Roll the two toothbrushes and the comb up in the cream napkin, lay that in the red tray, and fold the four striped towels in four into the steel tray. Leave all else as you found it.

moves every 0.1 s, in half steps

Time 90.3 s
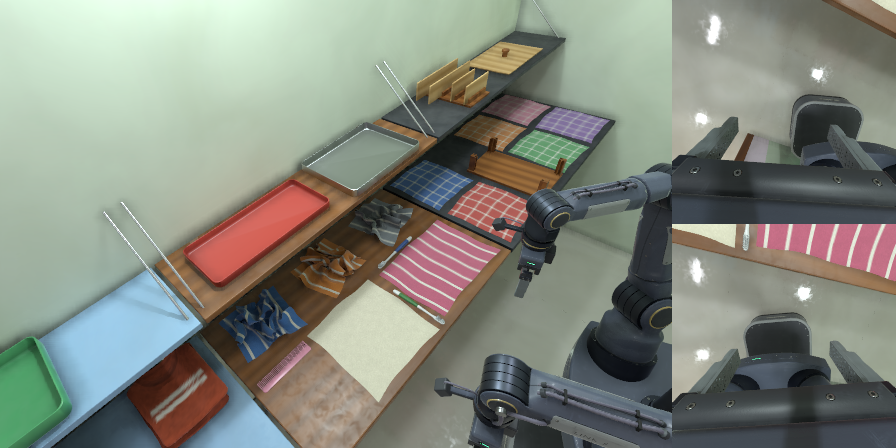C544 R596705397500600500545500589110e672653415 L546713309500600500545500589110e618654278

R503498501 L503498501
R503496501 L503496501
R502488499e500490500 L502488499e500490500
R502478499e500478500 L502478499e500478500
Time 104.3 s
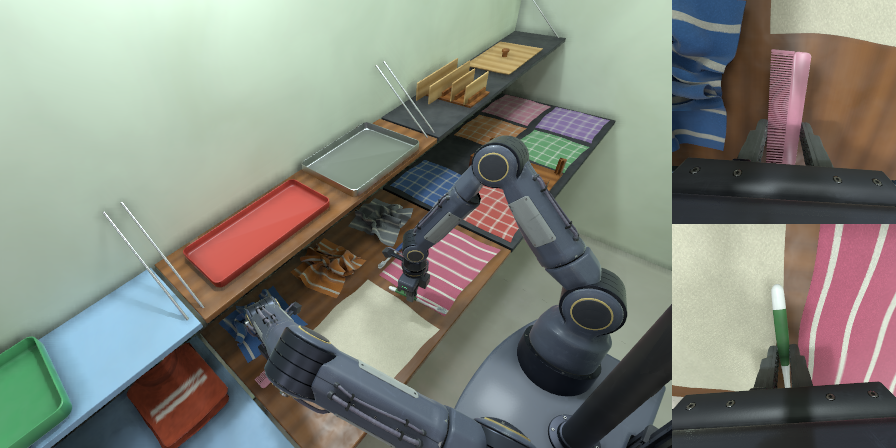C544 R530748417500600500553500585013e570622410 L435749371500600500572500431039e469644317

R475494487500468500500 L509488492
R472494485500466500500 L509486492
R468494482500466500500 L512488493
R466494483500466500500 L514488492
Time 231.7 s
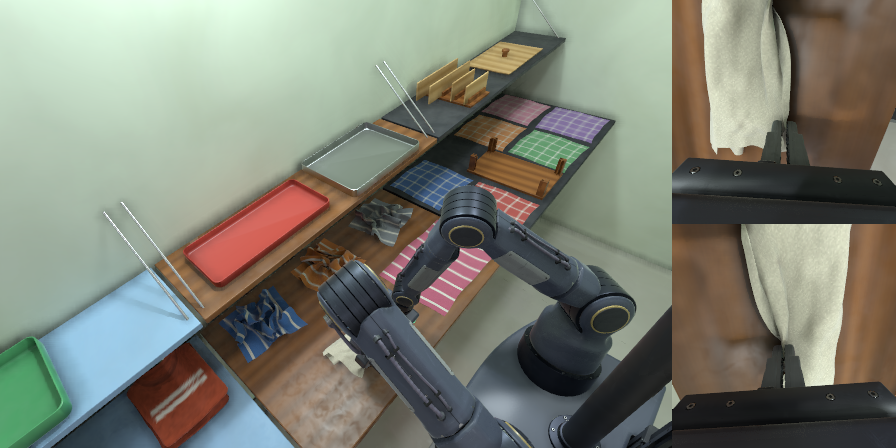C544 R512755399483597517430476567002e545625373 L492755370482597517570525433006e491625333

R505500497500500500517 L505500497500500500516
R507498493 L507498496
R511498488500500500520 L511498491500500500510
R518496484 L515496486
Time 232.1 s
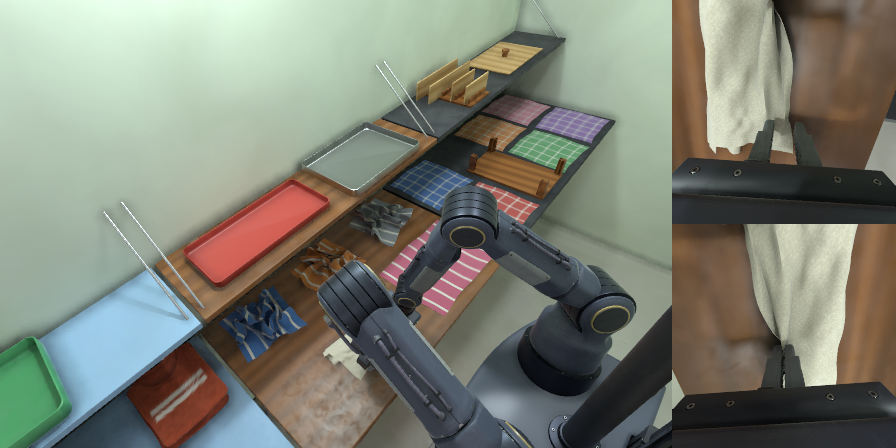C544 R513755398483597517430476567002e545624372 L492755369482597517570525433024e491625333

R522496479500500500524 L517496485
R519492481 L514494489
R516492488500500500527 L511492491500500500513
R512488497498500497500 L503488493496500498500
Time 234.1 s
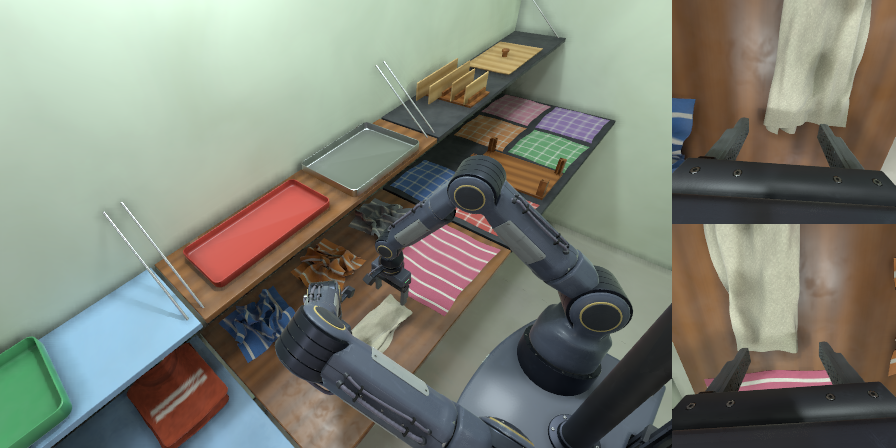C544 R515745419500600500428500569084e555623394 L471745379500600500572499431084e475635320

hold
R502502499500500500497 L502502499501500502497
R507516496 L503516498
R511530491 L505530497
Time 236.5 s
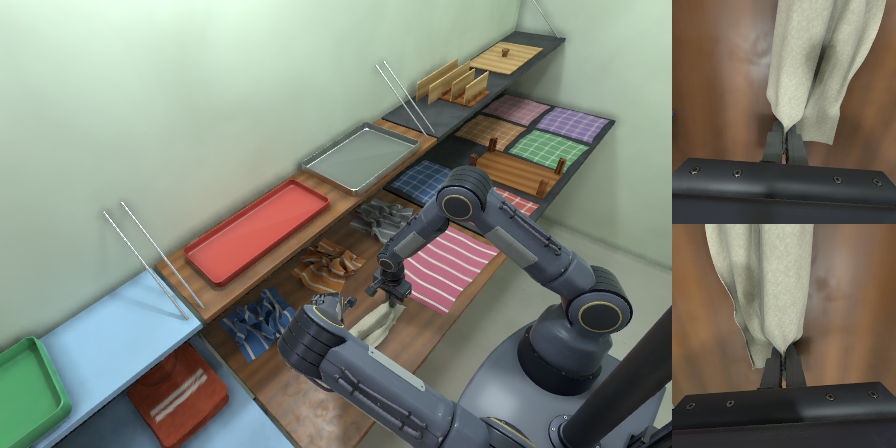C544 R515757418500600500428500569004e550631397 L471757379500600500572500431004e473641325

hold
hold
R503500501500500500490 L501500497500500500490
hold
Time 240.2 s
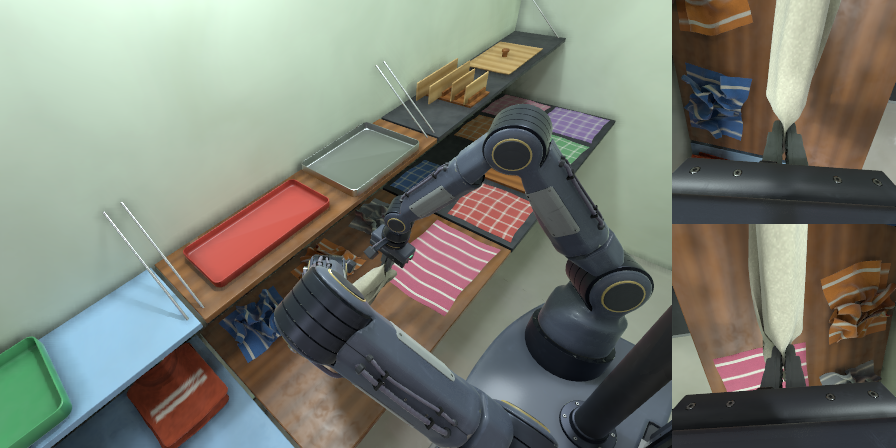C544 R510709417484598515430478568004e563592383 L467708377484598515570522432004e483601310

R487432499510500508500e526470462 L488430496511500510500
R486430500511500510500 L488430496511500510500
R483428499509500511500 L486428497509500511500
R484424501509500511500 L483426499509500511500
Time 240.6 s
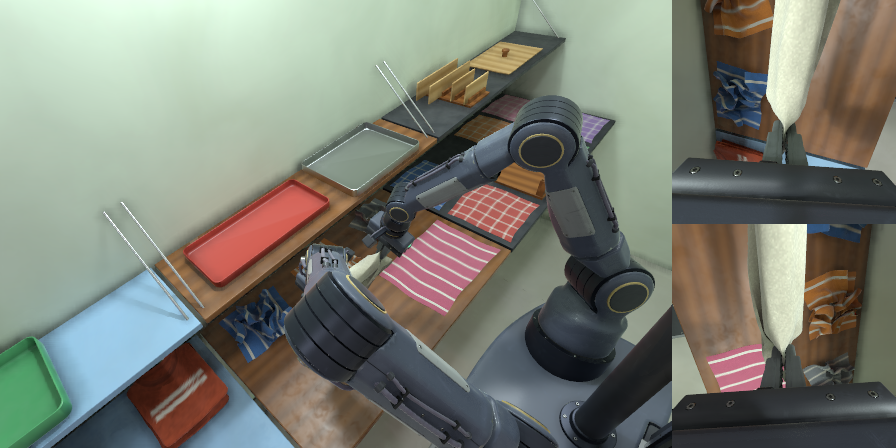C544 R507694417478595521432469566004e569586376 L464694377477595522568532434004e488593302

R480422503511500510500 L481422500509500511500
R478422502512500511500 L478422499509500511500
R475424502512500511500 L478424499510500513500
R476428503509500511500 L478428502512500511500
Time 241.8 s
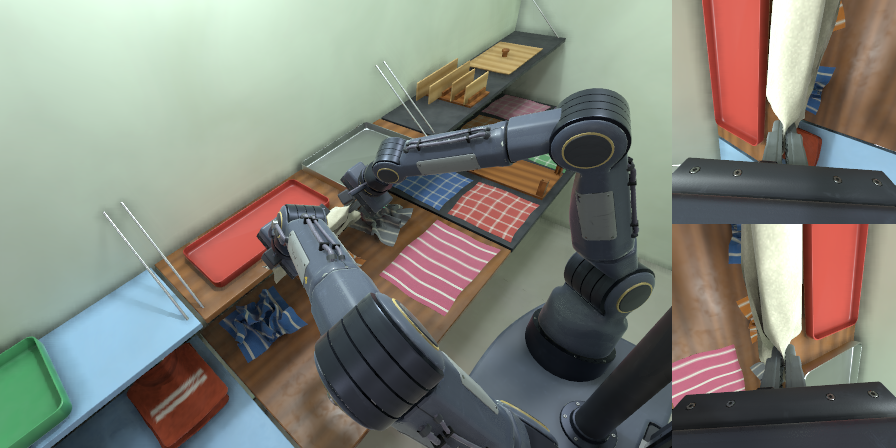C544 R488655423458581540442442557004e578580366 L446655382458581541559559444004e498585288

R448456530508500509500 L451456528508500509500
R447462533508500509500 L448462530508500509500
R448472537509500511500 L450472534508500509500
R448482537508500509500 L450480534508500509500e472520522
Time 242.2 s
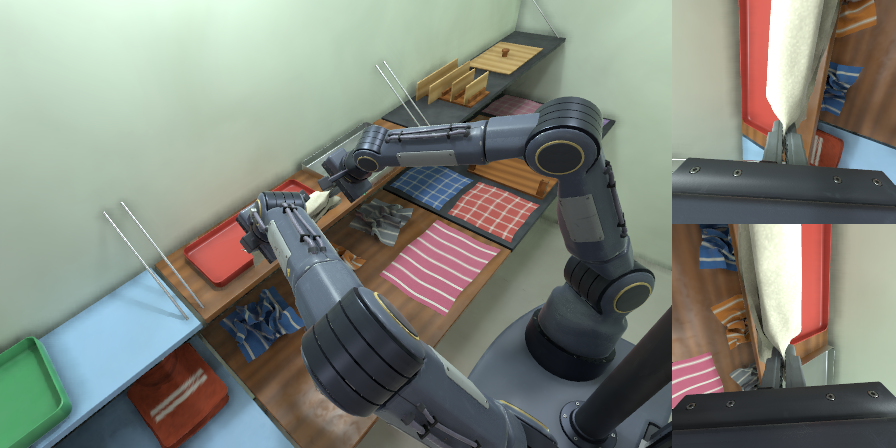C544 R476649430453576545445435553004e572583368 L435648389454576545555565447004e494587291

R449490539506500506500 L450490536
R448494542 L449496539502500503500
R446500546 L448500545
R444500547 L446500546
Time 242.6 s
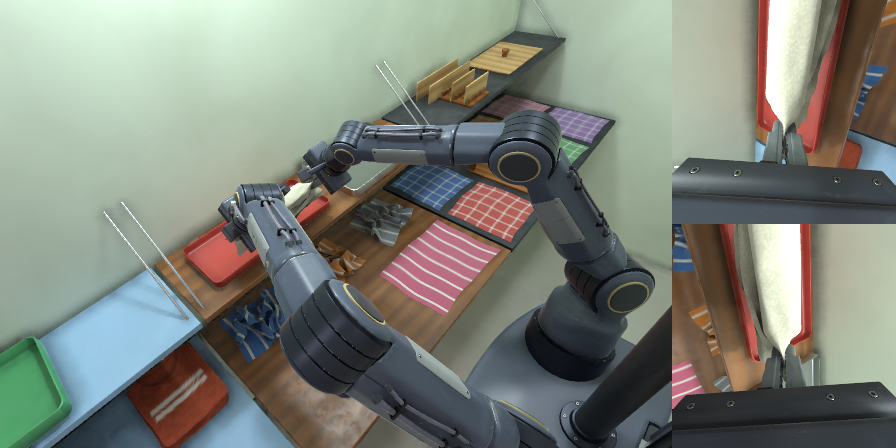C544 R465648439453575546446434552004e562590374 L424648397452575546554566448004e487593299

R444502547 L446500546
R448500545 L448500545
R456502542 L454502540
R461502536 L461502536
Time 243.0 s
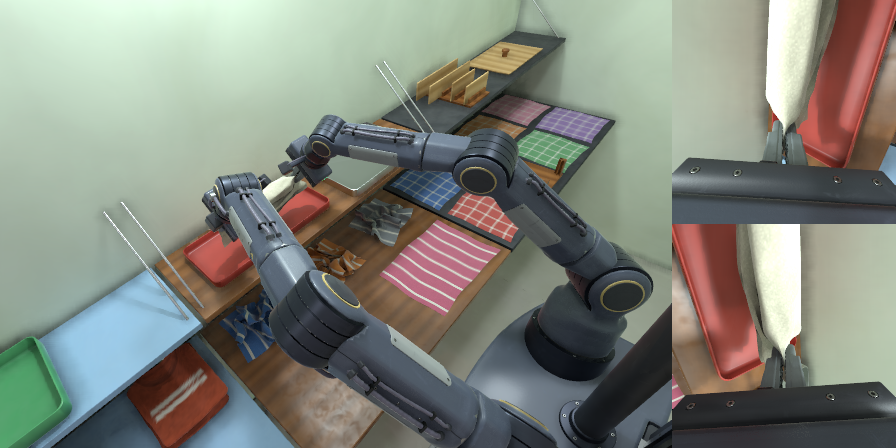C544 R454649448453575546446434552004e552602382 L413649406453575546554566448004e481602310

R470506531 L470504531
R474510526501500502500 L474510526
R479518523 L478518521
R482522521 L481522519
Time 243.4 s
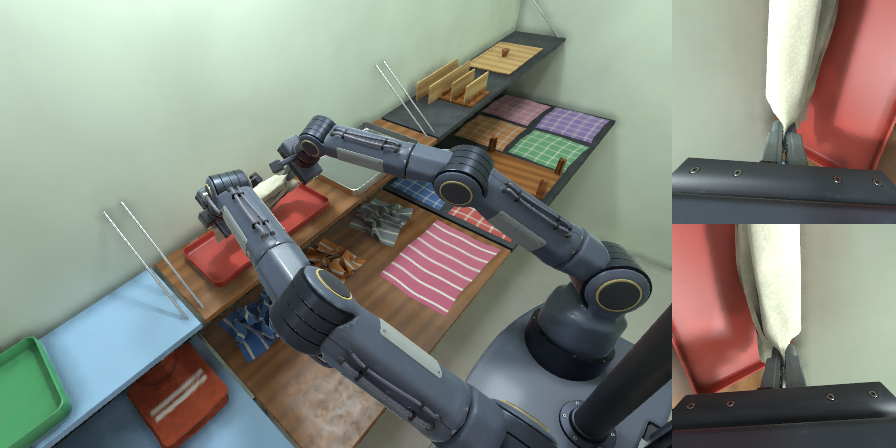C544 R448652454453575546446434552004e545613388 L407652412452575546554566448004e479609318

R485526517 L485524517
R490526514 L489524512
R497518507 L494516506
hold
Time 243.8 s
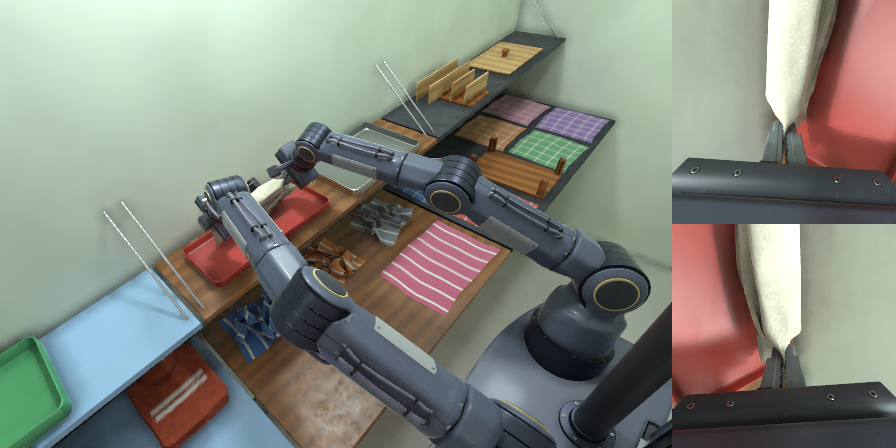C544 R445657456452575546446434552004e542620391 L405657414452575546554566448004e477614322

hold
hold
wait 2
L504498500
R506500499
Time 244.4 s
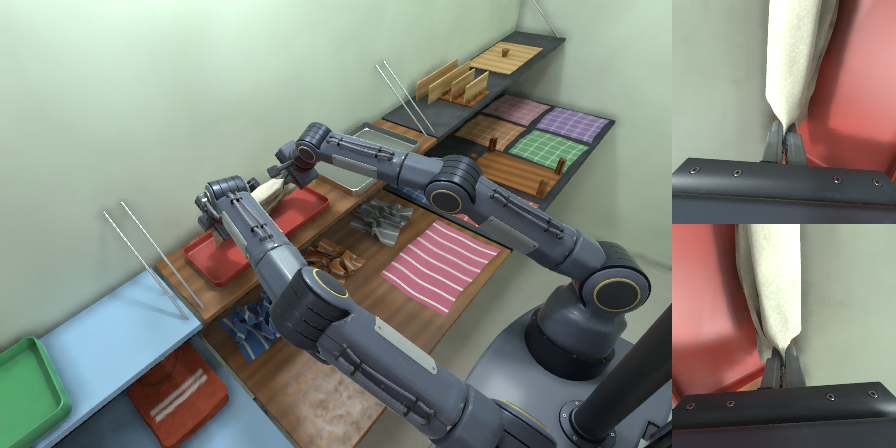C544 R445657456452575546446434552004e542620391 L405656414452575546554567448004e477614322

L504498500
hold
hold
R503508498 L502508496
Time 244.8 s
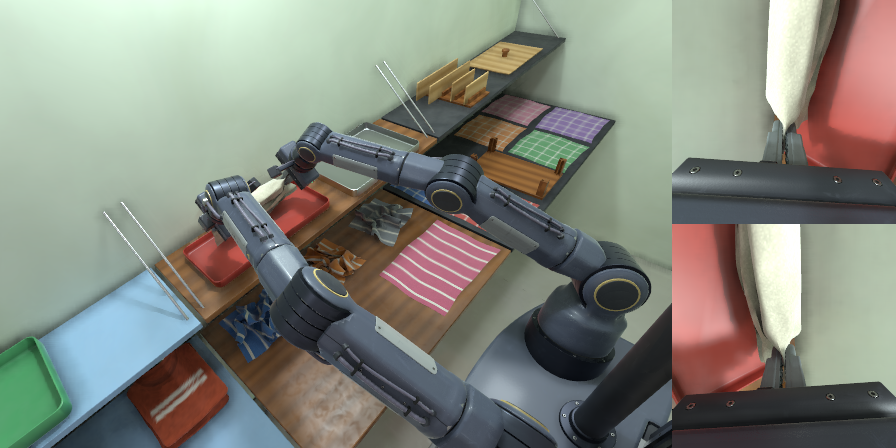C544 R446657456452575546446433552004e543620391 L405657414452575546554567448004e477614322

R502518496 L501518494
R501522494499500498500 L500522493499500498500
R503520493 L500520493
R505518492497500499500 L503516493499500498500
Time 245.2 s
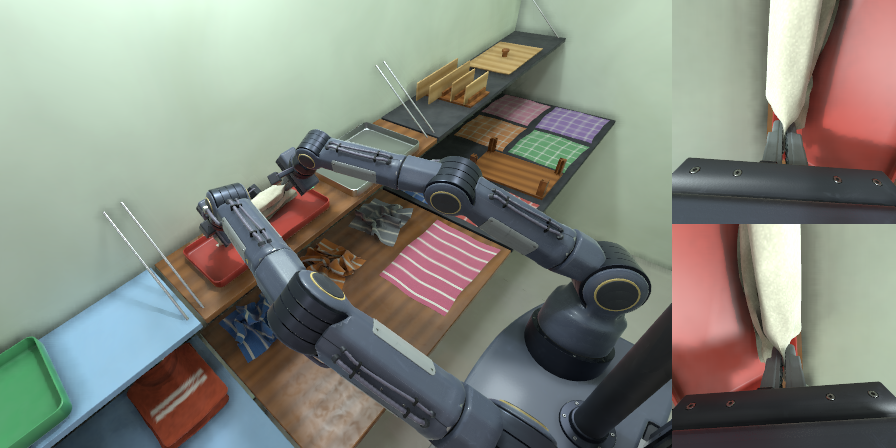C544 R445662455453576546446434552004e542620391 L404661413453575546554566448004e476615321

R508514490497500499500 L506514491497500499500
R510512489498500497500 L510514489496500498500
R511512488498500497500 L510512486
R513512487 L512512485499500498500
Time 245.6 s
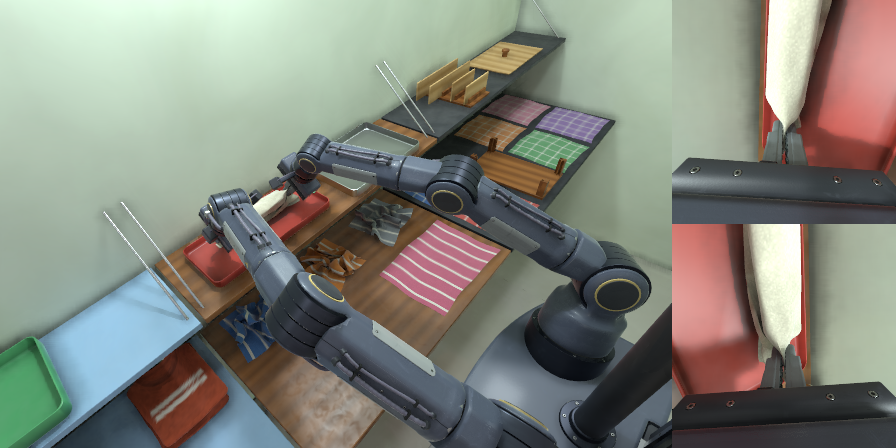C544 R446665453454577544444436554004e542619390 L406664411454577544555564446004e476614320

R515512486497500499500 L512510485499500498500
R515508486498500497500 L513510487498500497500
R513508487498500497500 L511508488495500496500
R513508490498500497500e495502492 L511508488
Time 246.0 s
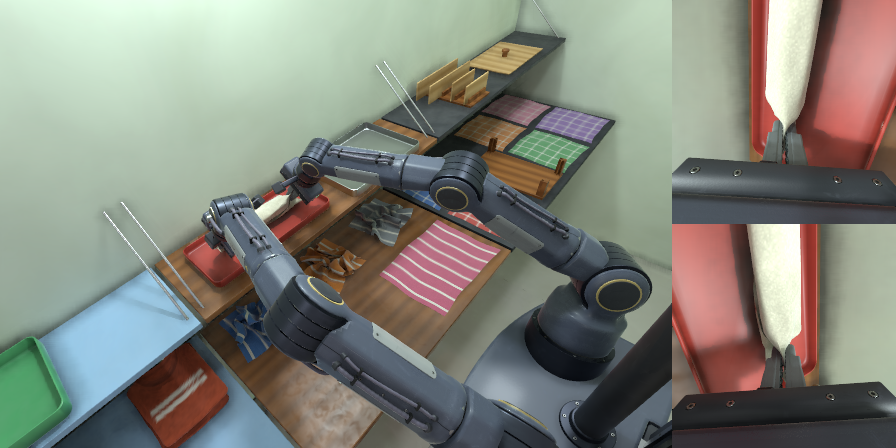C544 R448667450456579543443438555004e544616388 L407667409456579543557561445004e476613317

R513508490496500498500e496502493 L513506490496500498500
R513508487495500496500e498500497 L513506487496498498500
R514508489e500496500 L514508489497500495500
R516508488497500495500 L514508489497500495500
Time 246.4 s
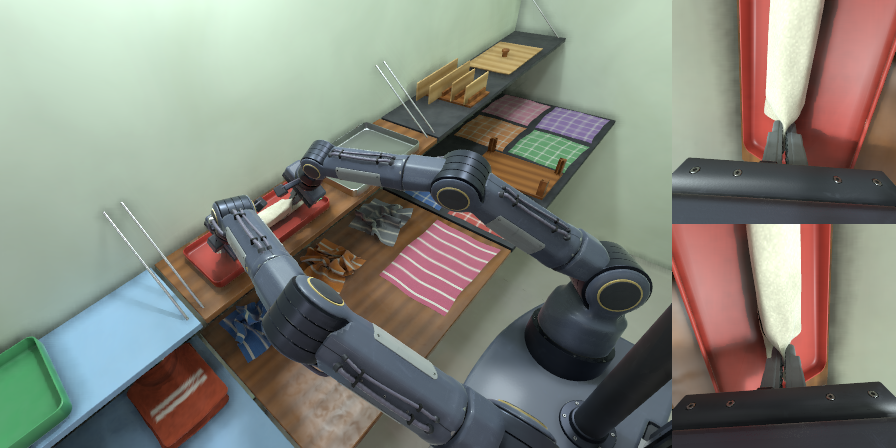C544 R450669448458581541442441556004e544614386 L410669406458581541558559444004e476612316

R516510488497500495500 L513510487495500496500
R516510488494500494500 L516508488495500496500
R514510489495500496500 L516510488495500496500
R512506493
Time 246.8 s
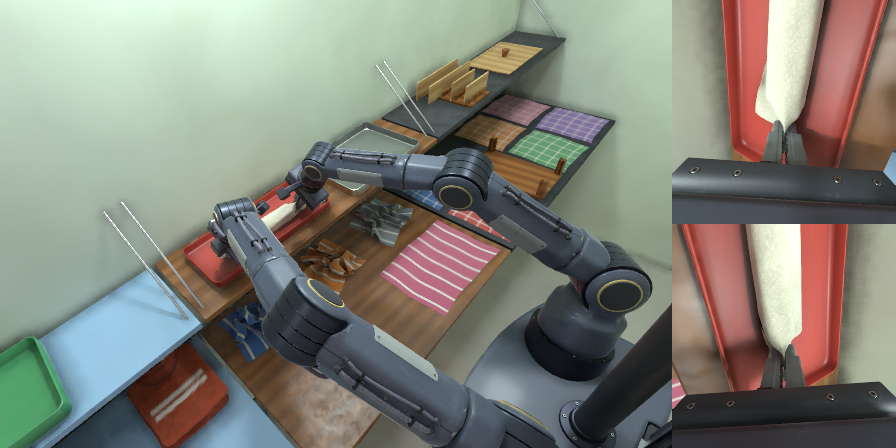C544 R453671446461584538440445558004e544613386 L412671404460583538560555442004e476611315

R507502496499500498500 L505502497499500498500
hold
hold
hold
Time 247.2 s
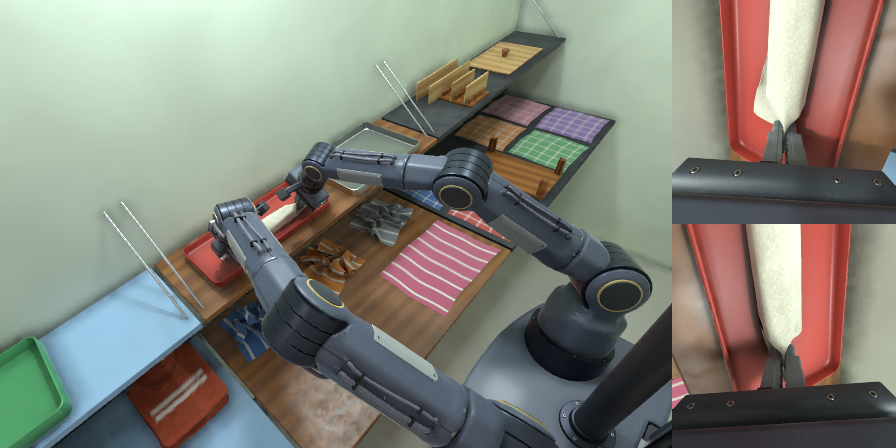C544 R453671446461584538439446558004e545613386 L412671404461584538560555442004e476611315

hold
R503500501500500500510 L500500500500500500510
R503502501500500500518 L499500503500500500519
L499500503
R503500501500502500531 L501498502498500501523
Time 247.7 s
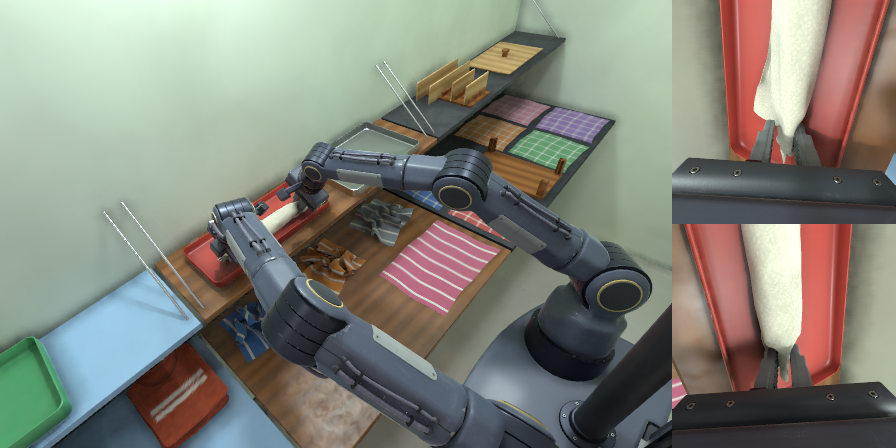C544 R453671446461584538440446558020e544613386 L411671404461584538560555442029e476612316

hold
R504504500500500500521 L503502501500500500513
R504504500 L503498501
R504508500 L504502500
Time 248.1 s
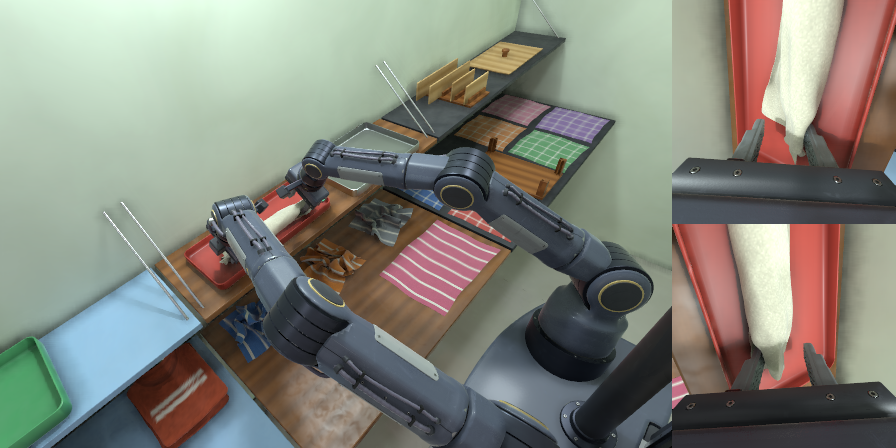C544 R453669446460583538440445558047e545613386 L411670404461584538560555442047e476612316

R505502497 L504496500
R508496495 L507490496
R512486493 L511480491
R515476490 L513472487
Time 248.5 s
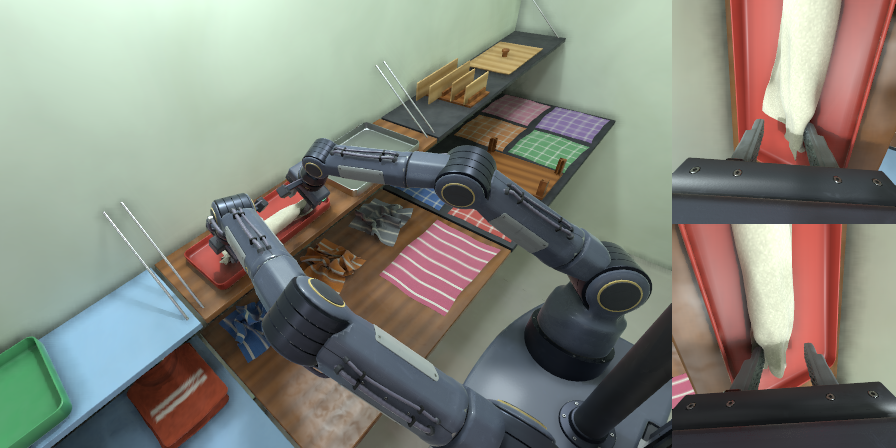C544 R454668445461584538440446558048e545612385 L412668403461584538561555442048e477611315

R519468488 L517470485
R520470487 L517470485
R519468488 L517468485
R518468487 L515466483e504486483
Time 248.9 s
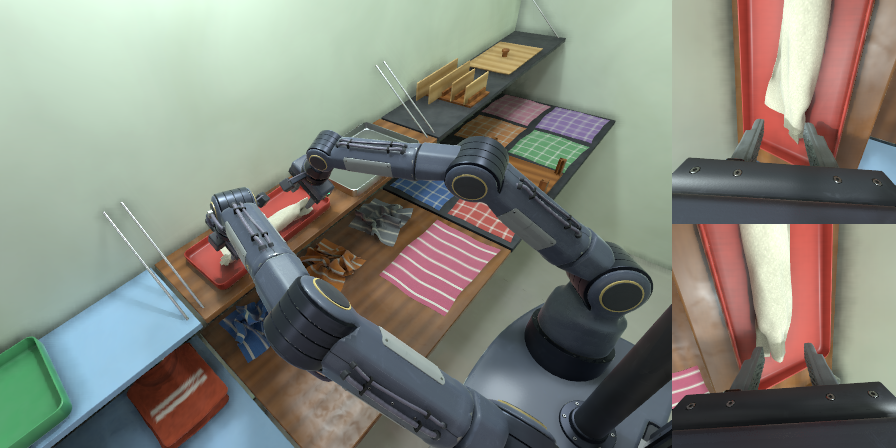C544 R457662443461584538440445558048e549606383 L415662400461584538560555442048e479606311

R519468486 L515468483e503488482
R522468486 L514468482
R522466486 L517468482
R523464488 L519464481
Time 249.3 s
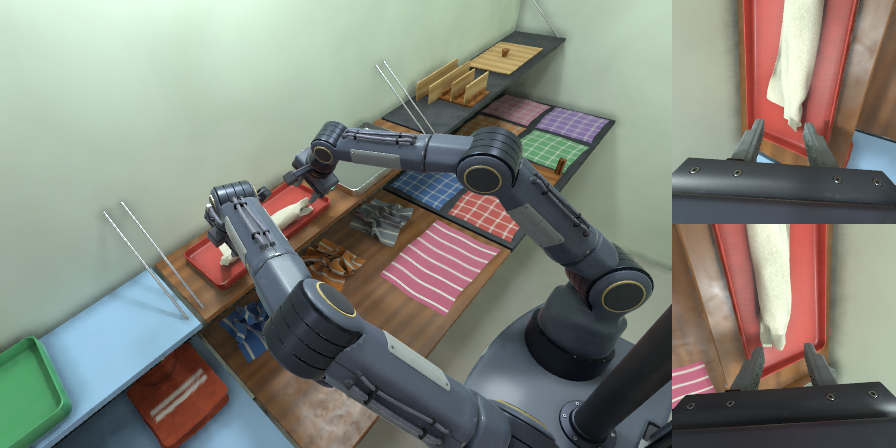C544 R461655440461584538440445558048e553600381 L418655397461584538560555442048e480602307

R524464485 L519462481
R522464486 L517464482
R515476490 L511476488
hold
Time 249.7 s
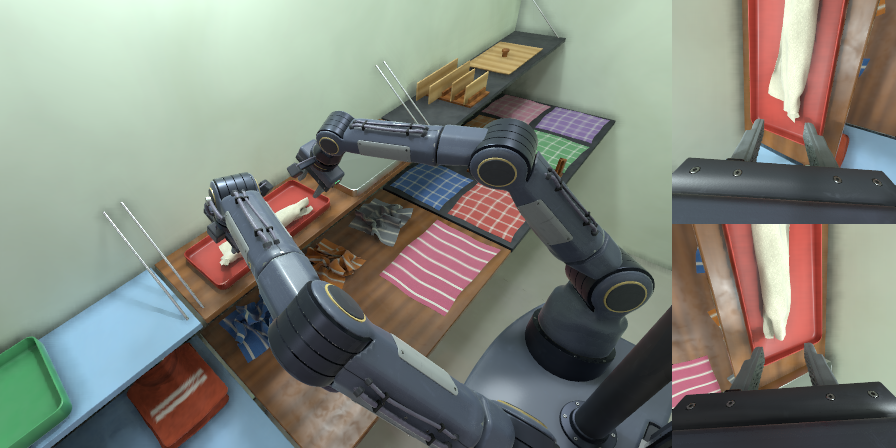C544 R464650438461584538440445558048e557596379 L420650394461584538560555442048e483599303

hold
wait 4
L503498498
hold
hold
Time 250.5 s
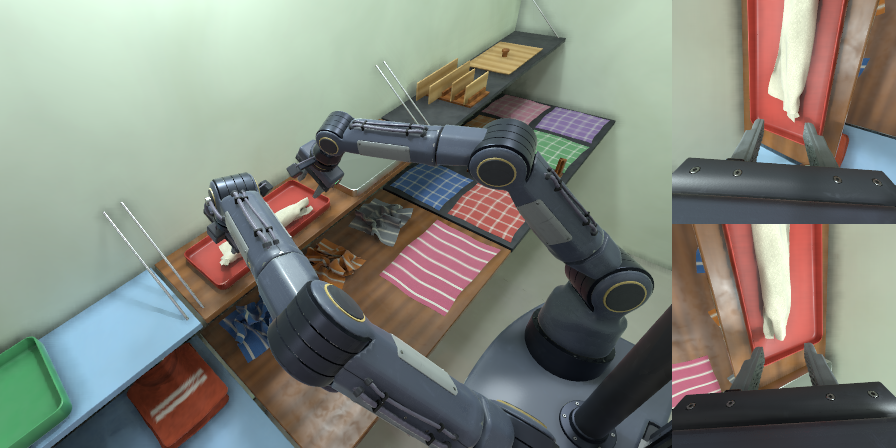C544 R464650438461584538440446558048e557596379 L420650394461584538561555442048e483599303

hold
B500498500
B501490500
R504496500 B502479500
B503467500
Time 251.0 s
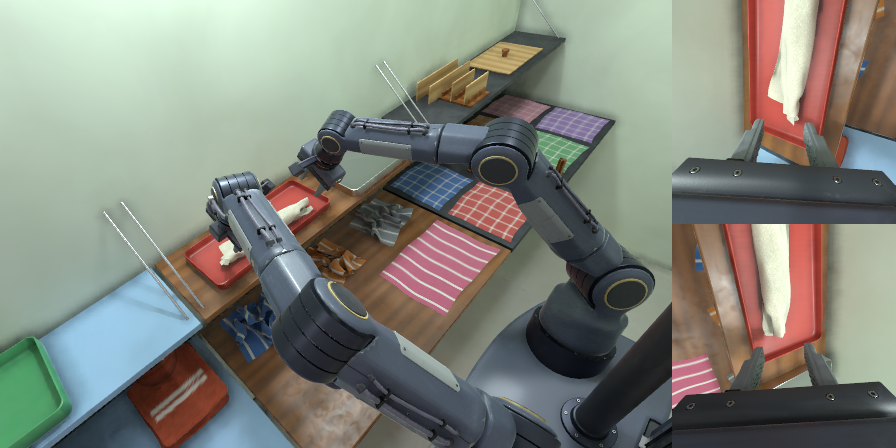C544 R466650440461584538440446558048e559596382 L422650396461584538561555442048e485599306

R508498505 B504456500
B506448500
B506441500
B506436499
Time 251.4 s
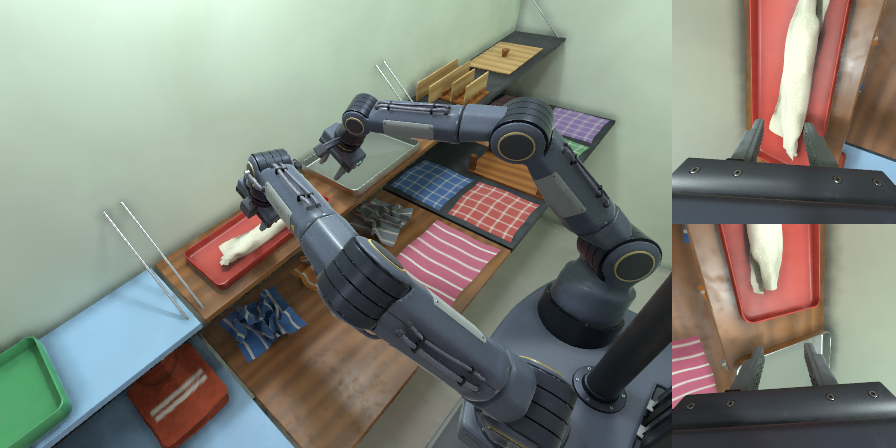C544 R479650457461584538440446558048e572596398 L435650413461584538560554442048e498599323

B507432499
B508429500
B507430500
B506432500
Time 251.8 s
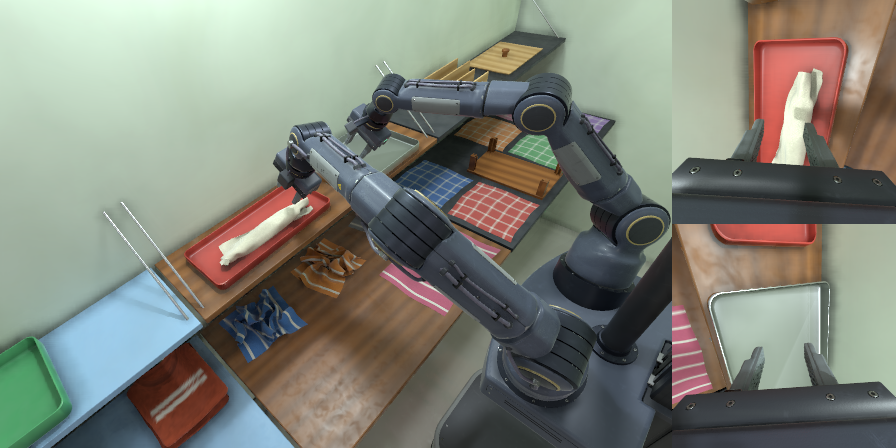C544 R497650480461584538440446559048e590596420 L453650435461584538560554442048e515599345

B506436499
B506444499
B505451500
B504460500
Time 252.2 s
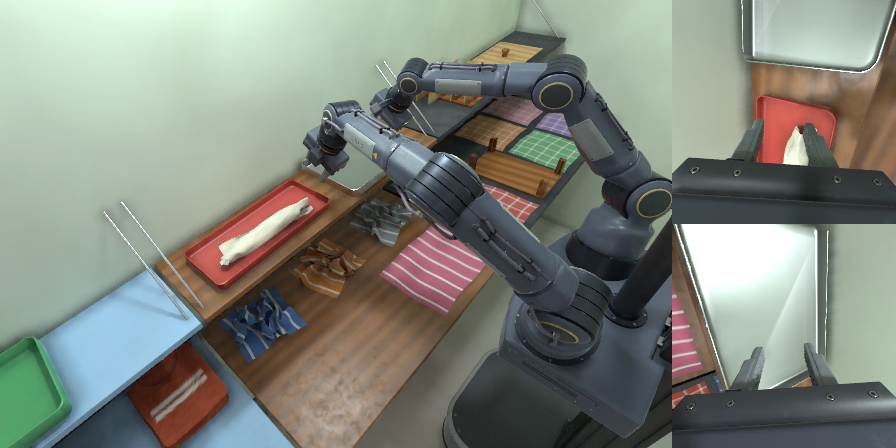C544 R512650499461584538440446559048e605596439 L468650455461584538560554442048e530599364

B503470500
B502482500
hold
hold
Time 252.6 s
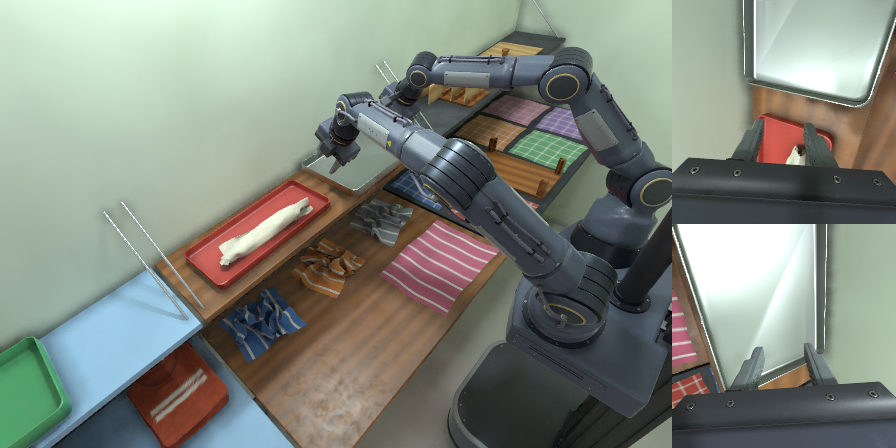C544 R518650505461584538440446559048e610596446 L474650461461584538560554442048e536599370

hold
hold
hold
hold
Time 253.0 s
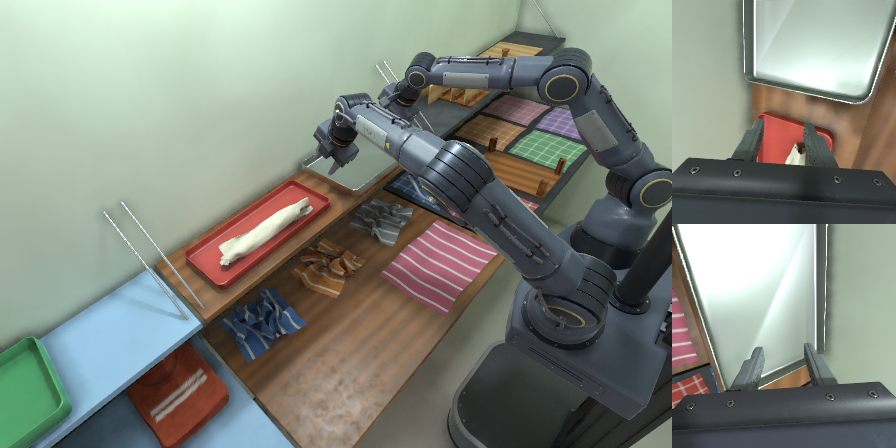C544 R517650505461584538440446559048e610596445 L473650461461584538560554442048e536599370

hold
R542500488496500498497 L537500479496500498500
R583502479493500493496 L570502461493500493496
R605502472492500491500 L590502451492500491500
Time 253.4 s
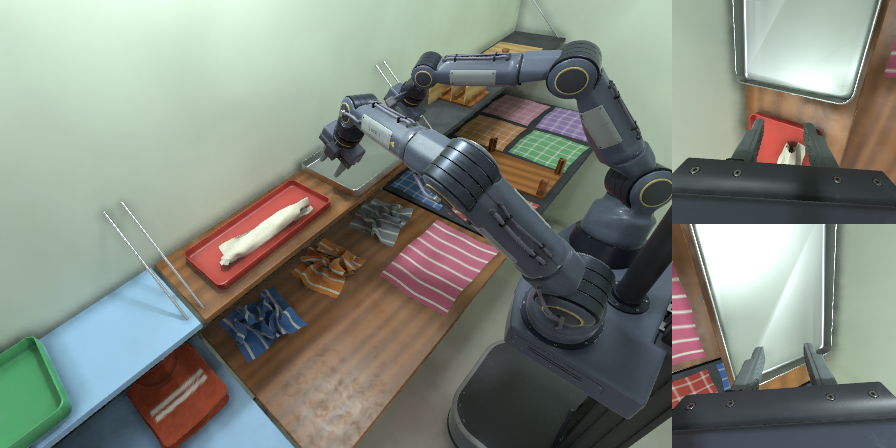C544 R525650503463586536439448560044e616591444 L479650457463586536562552441048e539595366

R601508472491498489500 L586506453491500489494
R589516477489498490500 L576514459489500490500
R586518479489500490496 L573518462488500489500
R582518480491500489500 L570518465489500490500
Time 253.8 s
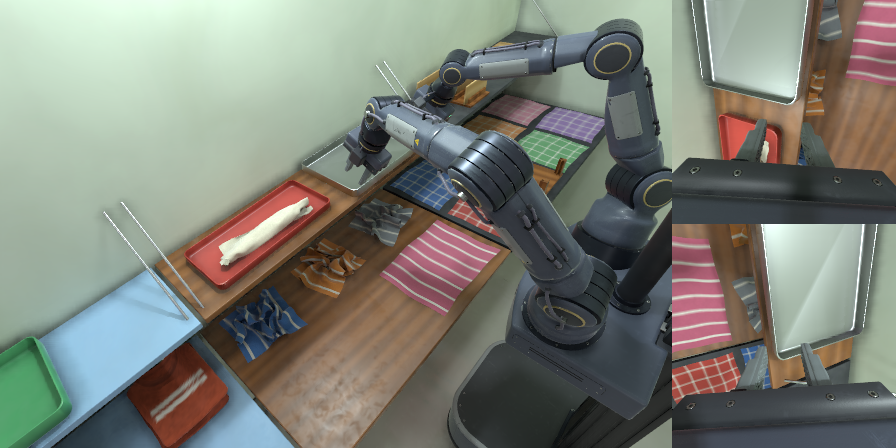C544 R544653498468590530435456563040e630582443 L495653448469590530565543437042e545589359

R574520479491500489500 L564518467491500489497
R571528482491500489500 L561526469491500489500
R566534485491500489500e526490500 L556536472491500489500
R564548486491500489500e520494502 L555550475491500489500
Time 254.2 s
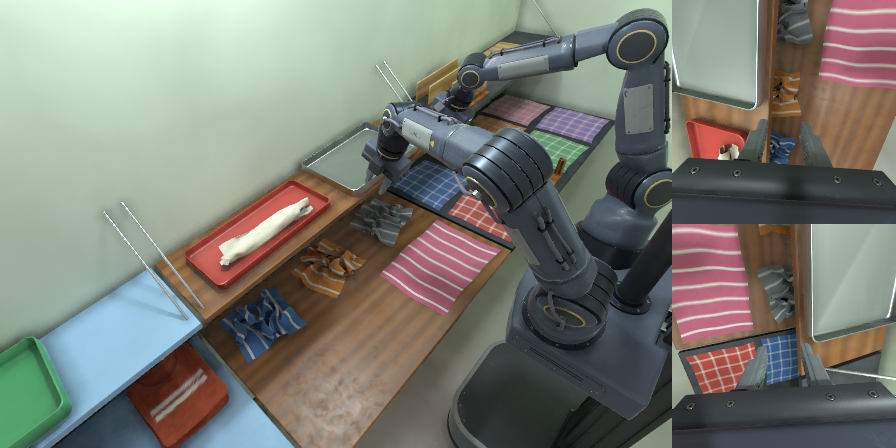C544 R558658494475594524432465565040e638579443 L508658442475594524568535435039e548586355

R561560485489500490497e513498506 L552558474491500489500
R559572484489500490500 L551570475489500490500
R557578486491500489496 L548578479490500492497
R554584488492500491500 L547586480492500491500
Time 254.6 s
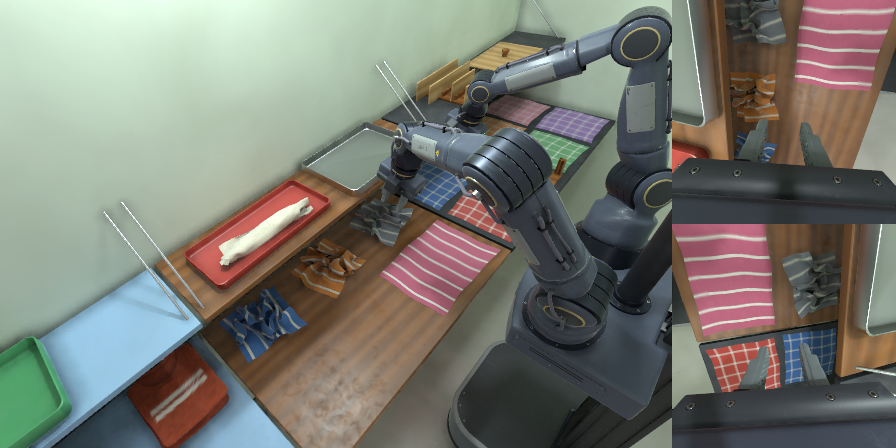C544 R570673491482597517430475567036e640579445 L518673437481597517570525433039e548587356

R551588487492500491500 L545590481492500491496
R546592487492500491500 L540592482491500489500
R541594491491500489500 L535592485491500489500
R535590492491500489500 L528588487492500491500
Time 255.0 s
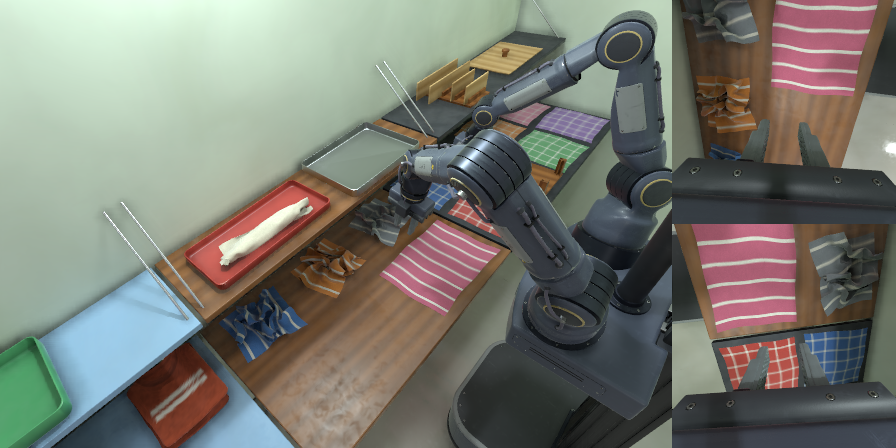C544 R579692489488599512429483568036e635582449 L526692433488599511571516432035e543591362

R529586494490500492497 L523586488492500491500e462536538
R525580494493500493500 L521582489493500493500e464538537
R523580495494500494500 L518582491494500494500
R517578494495500496500e453538527 L515578493496500498500
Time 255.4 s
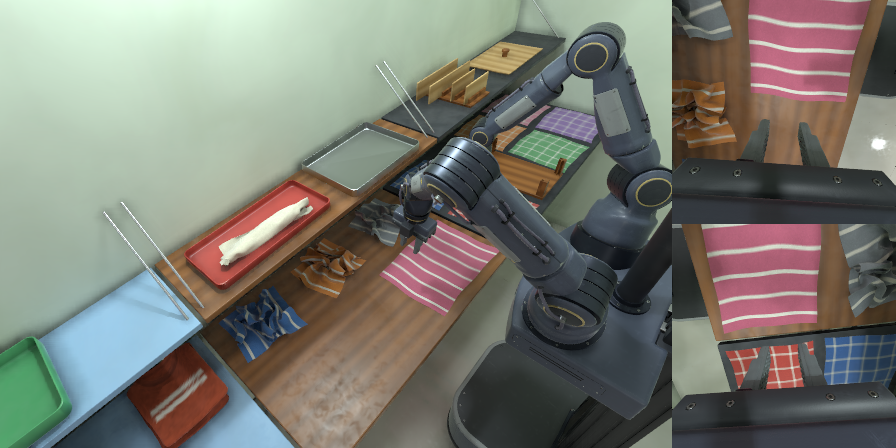C544 R584709487494600506428492569033e626589456 L530709431494600506572509431035e537598370

R517578497496500498500 L514576492498500497500
R517578497498500497500 L514578492497500495500
R515578498498500497500 L512580493495500496497
R512582497495500496500 L510582496495500496500
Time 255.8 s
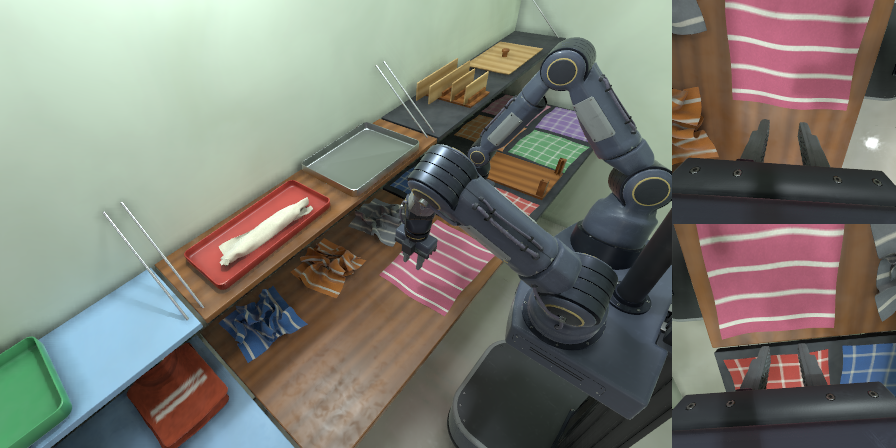C544 R587726487497600504428495569033e617598462 L532726430497600503572504431035e532606379

R511582498495500496500 L508580497498500497500
R508582497495500496500 L505582497498500497500
R505576497 L505576497498500497500
R503550498499500498500 L503550498
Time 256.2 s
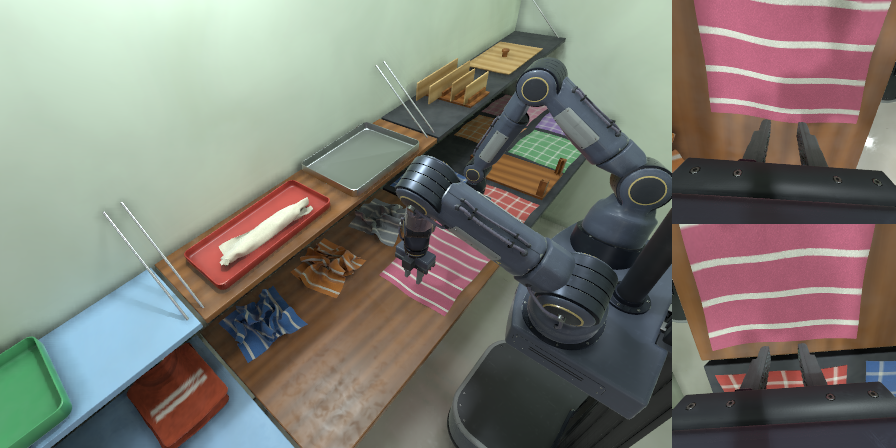C544 R588743487499600500428500569033e610611470 L533743430500600501572501431032e528618388

hold
L502498499500500500500
hold
hold
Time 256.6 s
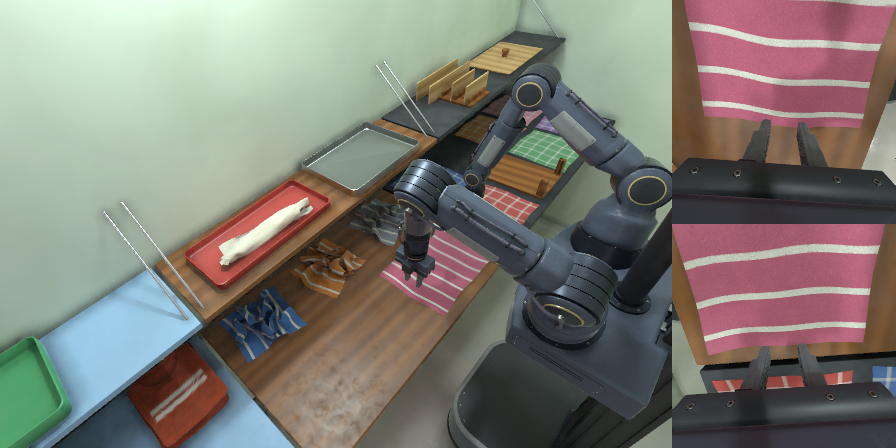C544 R588745486500600500428500569033e609612470 L533745429500600500572500431032e527619389

hold
hold
R500500500
R498500501
hold
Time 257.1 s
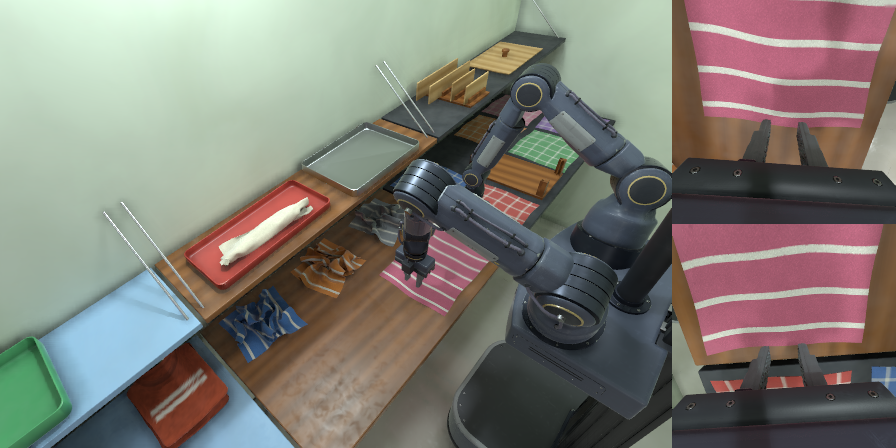C544 R588745487500600500428500569033e608613470 L533745429500600500572500431032e527619389

hold
hold
R501514494 L502514499
R499530491 L501530497
R496538490 L501538497
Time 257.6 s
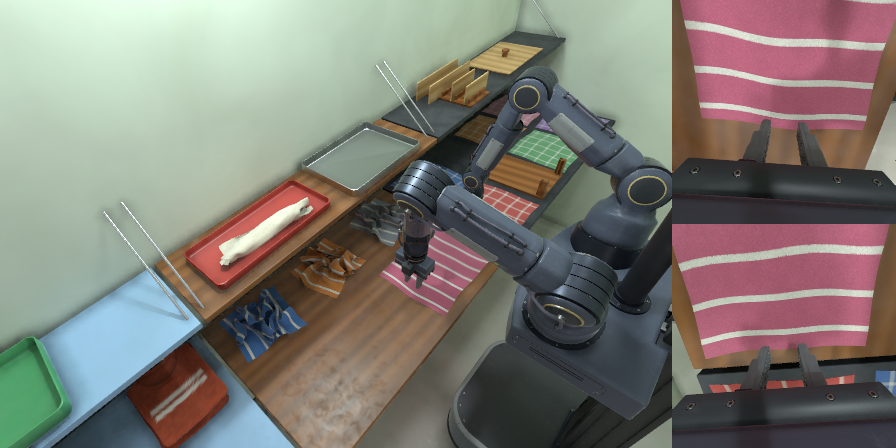C544 R588749486500600500428500569033e607615471 L533748429500600500572500431032e527622391

R497532492 L502534499
R499526494 L503528501
R501524494 L503522498
R501520497 L503520498
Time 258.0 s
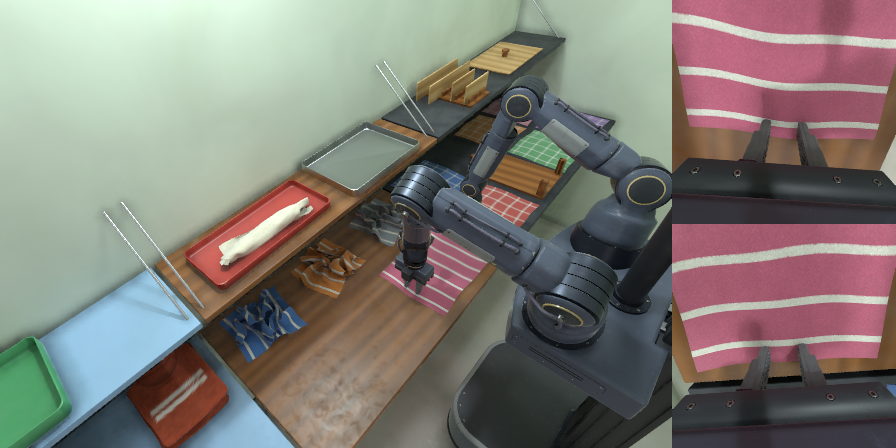C544 R587754485500600500428500569033e604621472 L533754429500600500572500431032e527626394

R501516497 L502516499
R500512500 L500512500
R502508499 L500508500
R502504499500500500497
